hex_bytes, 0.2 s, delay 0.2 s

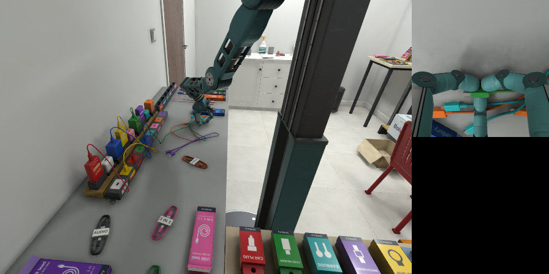R -18 581 1075, 0 100 0, -98 0 -19, 8, tips 0 -11 135, 9 5 135, -14 8 136. Base. Camera 580, 1 53 85, 100 -1 0

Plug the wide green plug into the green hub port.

800800800800800800FFF800800800800800800800800800800800800
